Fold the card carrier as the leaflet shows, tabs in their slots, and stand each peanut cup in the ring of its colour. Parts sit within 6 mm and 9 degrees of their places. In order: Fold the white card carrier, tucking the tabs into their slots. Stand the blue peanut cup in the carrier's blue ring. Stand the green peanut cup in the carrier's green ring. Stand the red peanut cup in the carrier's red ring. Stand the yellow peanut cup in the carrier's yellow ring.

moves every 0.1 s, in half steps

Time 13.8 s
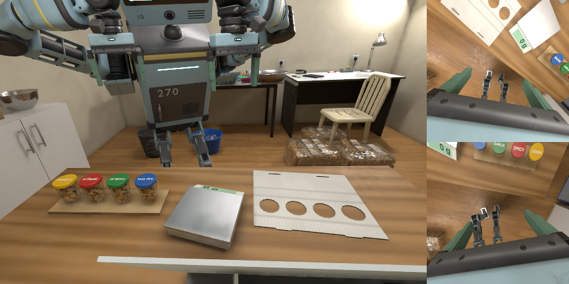C526 R434522402500600499405500468110e359485405 L517527386501600500406500467110e561488446

hold
B501501500
B503504499
B505508497
B507513496
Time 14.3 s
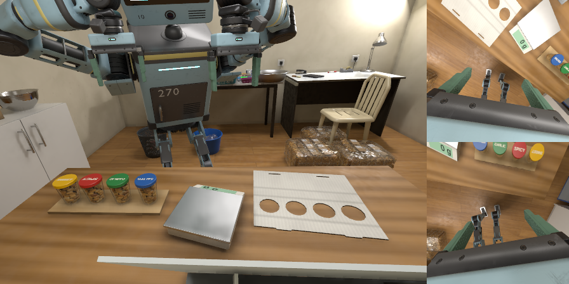C526 R435522401500600499405500468110e360485405 L518527385501600500405501467110e563488445

B510517495
B513521493
B515524492
B517527491
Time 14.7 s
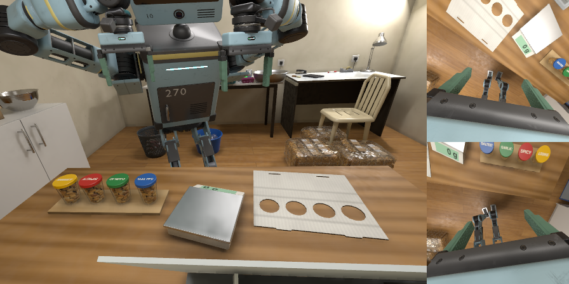C526 R443522399500600499405500470110e368485404 L526527382501600500405500469110e572488441

B518530490
B520532490
B521534489
B522536488
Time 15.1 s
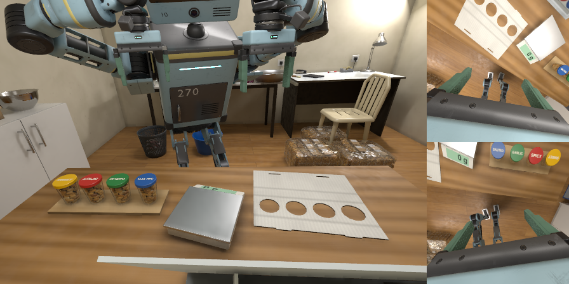C526 R456522396500600499404500473110e381485403 L537527376501600500404500472110e585488434

B523537488
B523538488
B523538488
B523538488
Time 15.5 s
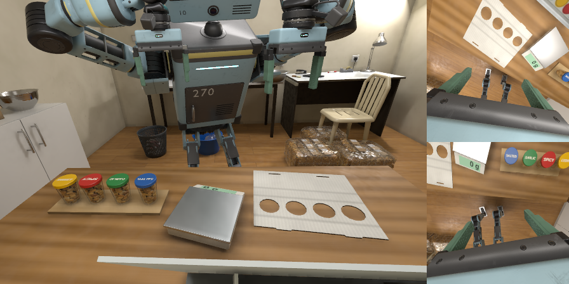C526 R470522392500600499403500477110e396485402 L551527368500600500403500476110e601488424

B523537488
B522535488
B521533489
B520532490
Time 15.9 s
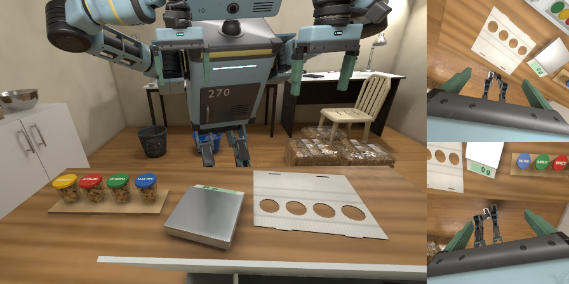C526 R484522387500600499402500480110e410485400 L564527361500600500402500479110e616488415

B518530491
B516526492
B514523493
B512519493
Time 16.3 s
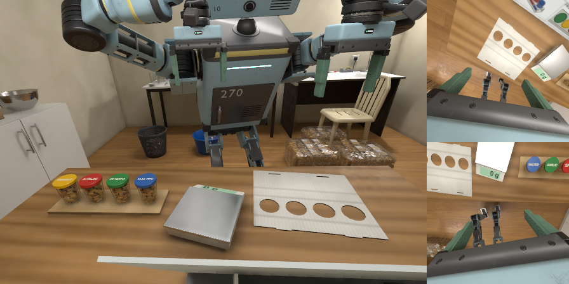C526 R495522383500600499402500483110e420485397 L574527355500600500402500482110e627488408

B510516494
B507512496
B505508498
hold
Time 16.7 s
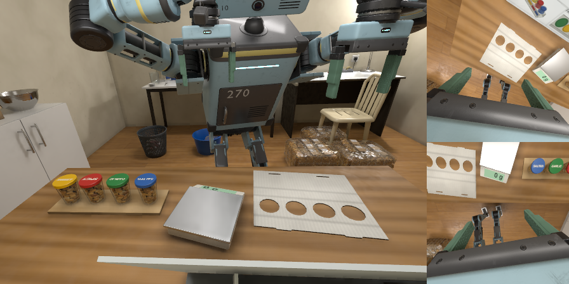C526 R499522381500600499401500484110e425485397 L578527352500600500401500483110e632488404

hold
hold
hold
hold
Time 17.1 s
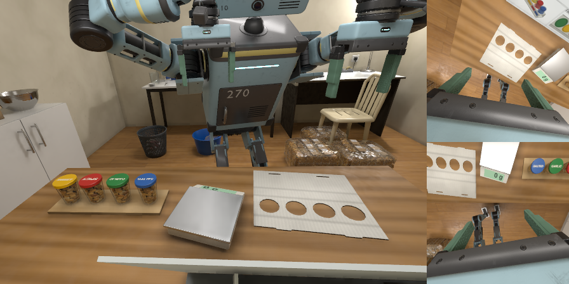C526 R499522381500600499401500484110e425485396 L578527352500600500401500483110e632488404

hold
hold
R528526489492496497460 L493524490500484500460
R555554477482494495460 L488550478500470500460
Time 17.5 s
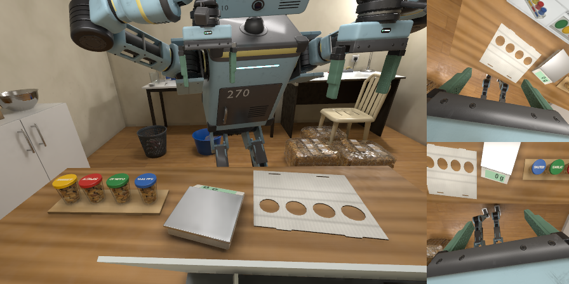C526 R501524380501600497401501483105e426486395 L577528351500600499402500478102e632489403

R570568470479492495460 L487562471500464500460
R573570467476492492460e544510466 L487560471500464500472
R574570469476492492460 L487558474500464500500
R574568471476492492460 L486558475500464500500
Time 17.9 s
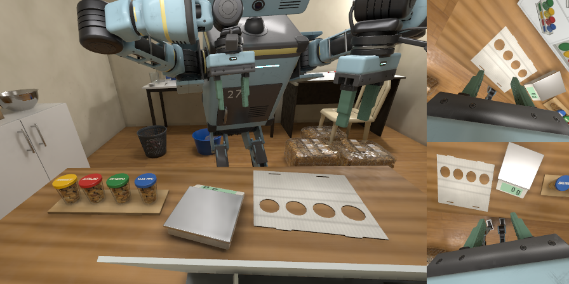C526 R517539373506598480403501477047e436488387 L575541345501600500412501453059e628494400

R575570470476492492460 L487560474500464500500
R575570467475490490467 L486560472500464500500
R574570469475490490500e560526468 L486558472499464501500
R574568469476492492500 L486556475499464501500
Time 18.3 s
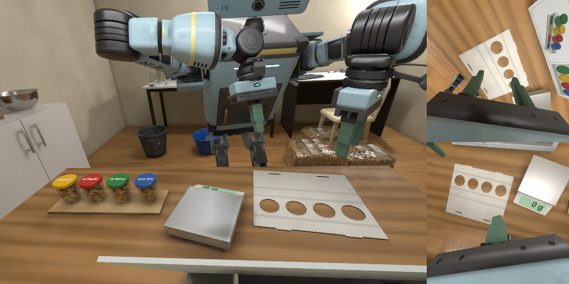C526 R533554366513592464404502470000e449494379 L572554339500600500428500431059e622501397

R575568470476492492500 L487558477500464500500
R575570470476492492500 L487560474500464500500
R574570469475492490500 L486558472500464500500
R574568469475492490500 L486558472500464500500
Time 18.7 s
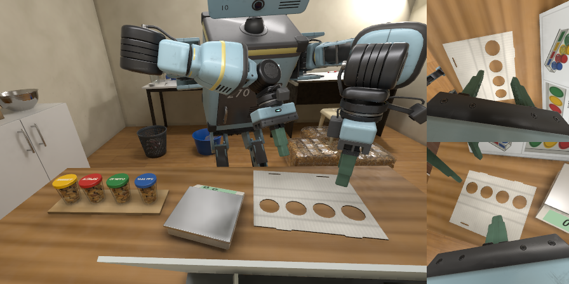C526 R549569359521584450407502464000e464503373 L569567333500600501449501414059e616508394

R572566470476492492500 L484558474499464499500
R568560471478492493500 L487558474497464500500
R558552475481494493500 L487556474499466501500
R546542480485496495500 L487552477500470500500
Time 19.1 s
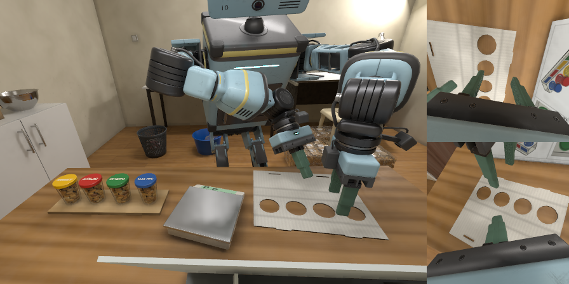C526 R563582353528574438409500459000e478515371 L566580328500600500474500403059e607516392

R526524487492498497500 L491530487500480500500
L496510496
R500500500499500499500
R500500500
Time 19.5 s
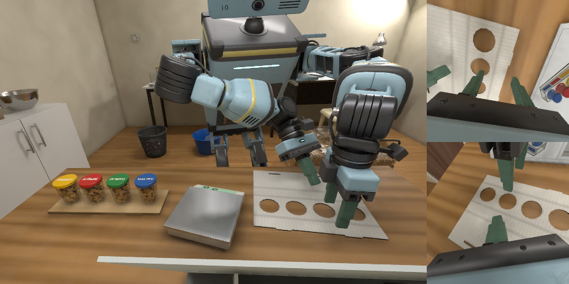C526 R567585352530571436409500458000e481518371 L565584326500600500483500401059e603519392

hold
hold
hold
R497514494 L501518501
R493528490e500510500 L501536501
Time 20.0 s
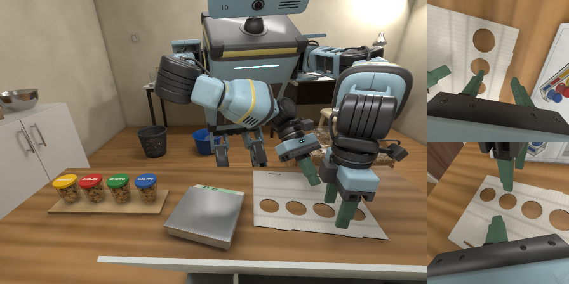C526 R567586351530571436409500458000e480519371 L565585326500600500483500402059e603520392

R493534490 L500542500
R496530493 L500536500
R497534497 L500530500
R497544497 L500528503
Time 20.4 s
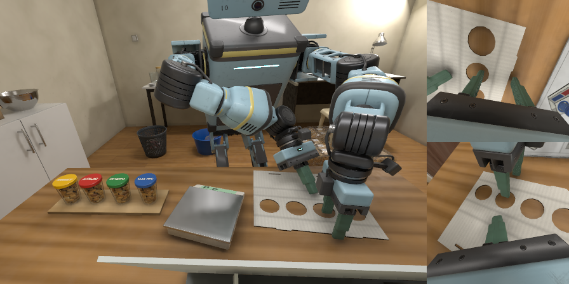C526 R566590350530569435409500458000e480521371 L565593326500600500483500402059e602524392

R497546497 L501518507
L503510516
L505504517
L505494514
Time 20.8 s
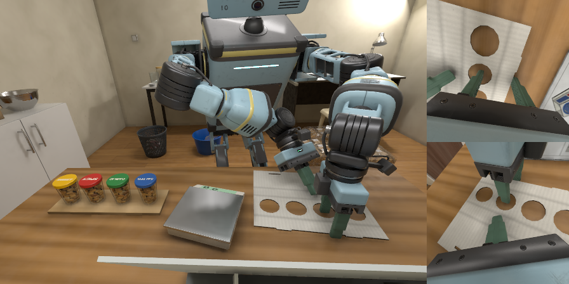C526 R567590349532567433409501458000e480522372 L565593328500600499483499402062e605524392

L505478514e523476501
L505462517e523466501
L506456524
L507454532506500500507
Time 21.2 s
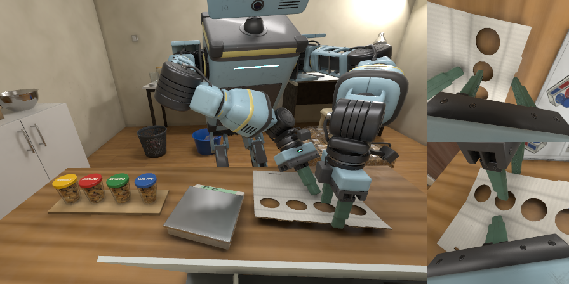C526 R567590349532567433409501458000e480522372 L565586330499600497483497402063e610518392

L508454539
L508456544
L510462550509502498500
R493544504 L510472547
